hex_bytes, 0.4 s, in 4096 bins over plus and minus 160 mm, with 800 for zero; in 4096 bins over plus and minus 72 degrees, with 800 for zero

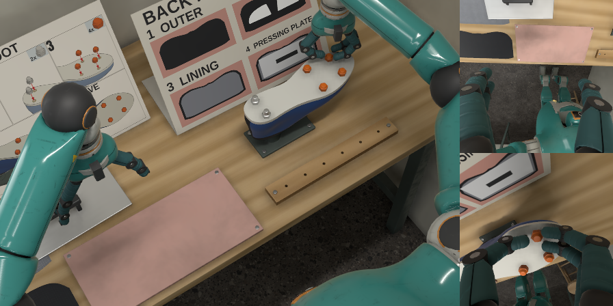R 168 1243 1000, -1 100 0, 99 1 16, 16, tips 0 -18 129, 12 15 131, -12 15 131. L -246 1029 560, 0 100 0, 86 0 52, 126, tips 0 75 145, 12 -74 147, -12 -74 147. Base. Camera 1386, -3 85 52, 100 4 0

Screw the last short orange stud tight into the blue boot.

7F6803801803802274D5980080080080080E7FF8008097F4800800800800800800000800800800800800800800800800800800800
